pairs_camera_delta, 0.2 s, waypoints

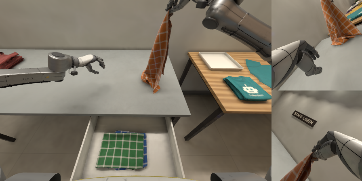R 162 -383 477, -37 4 93, -39 -91 -12, 0, tips 17 41 136, 26 55 136, 6 54 137, -11 51 131. L -240 -142 682, 29 37 88, -62 77 -12, 37, tips 14 -24 134, 25 -77 135, 6 -77 135, -11 -78 131. Base. Head 0 49. Camera 1362, 0 -66 -75

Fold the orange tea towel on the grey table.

R: position x=-15 y=-16 z=-21 rotation rx=+1.4 ry=-1.1 rz=+0.3 thumb thumb_x=+3 thumb_y=+23 thumb_z=-9 index index_x=-4 index_y=-12 index_z=-5 middle middle_x=+0 middle_y=-7 middle_z=-4 ring ring_x=+0 ring_y=+0 ring_z=+0 | L: position x=-6 y=+8 z=-9 rotation rx=+0.4 ry=+0.3 rz=+0.4 grip=+1 thumb thumb_x=+0 thumb_y=+0 thumb_z=+0 index index_x=+1 index_y=-1 index_z=+0 ring ring_x=+0 ring_y=+0 ring_z=+0 | base forward=+0 left=+0 turn_left=+0.0 | head pan=+0.1 tilt=+0.0
